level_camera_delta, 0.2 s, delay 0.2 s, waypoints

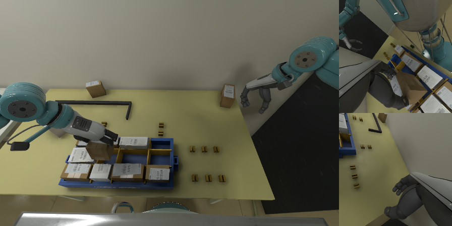R 317 394 339, 17 94 -30, -46 34 82, 46, tips 15 16 124, 21 77 126, 4 77 125. L -239 426 212, -16 98 15, -99 -17 3, 61, tips 15 -8 125, 21 -84 125, 4 -84 125. Base. Head 1 52. Camera 612, 0 79 62, 100 0 0

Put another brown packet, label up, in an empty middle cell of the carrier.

R500501500500501500501t500499500i500500500m500500500 L498534500500500500486t501485499i500509499m500505499 B500501500 E499500
